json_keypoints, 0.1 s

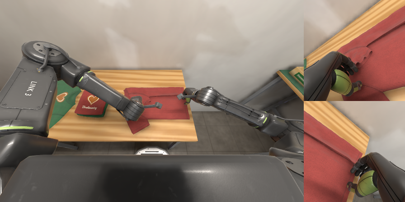R 434 -211 50, 0 2 -100, 100 0 0, 23, tips 15 28 124, 21 66 125, 4 66 125, -13 66 122, -28 69 109. L 371 70 58, 1 0 -100, -99 -17 -1, 23, tips 15 -27 124, 21 -66 125, 4 -66 125, -13 -66 122, -28 -68 109. Base. Head 0 58. Camera 92 -1 596, 53 0 -85, 0 -100 0
{"right": {"points": [434.6, -213.0, 170.3, 412.8, -210.8, 50.4, 455.8, -210.9, 50.3], "thumb": [15.1, 27.5, 124.2], "index": [21.0, 65.7, 125.2], "middle": [4.0, 65.5, 125.4], "ring": [-12.5, 66.0, 121.6], "little": [-27.8, 68.5, 109.1]}, "left": {"points": [370.4, 70.2, 178.0, 349.7, 66.1, 57.9, 392.4, 73.4, 58.1], "thumb": [15.3, -27.4, 124.2], "index": [20.8, -66.0, 125.4], "middle": [3.8, -65.6, 124.9], "ring": [-12.5, -66.3, 121.8], "little": [-28.0, -68.4, 109.4]}, "base": [0.0, 0.0, 0.000], "head": [0.001, 1.012]}

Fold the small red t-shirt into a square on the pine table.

{"right": {"points": [419.7, -212.8, 183.1, 397.7, -210.6, 63.2, 440.7, -210.7, 63.1], "thumb": [15.1, 27.6, 124.2], "index": [20.8, 65.6, 125.2], "middle": [4.0, 65.4, 125.5], "ring": [-12.1, 65.9, 122.1], "little": [-27.2, 68.4, 108.8]}, "left": {"points": [365.4, 71.3, 201.1, 344.6, 67.2, 81.0, 387.4, 74.6, 81.2], "thumb": [15.3, -27.0, 123.9], "index": [21.3, -66.7, 125.2], "middle": [3.7, -65.7, 124.9], "ring": [-12.5, -65.8, 121.8], "little": [-28.0, -68.6, 109.4]}, "base": [0.0, 0.2, 0.000]}
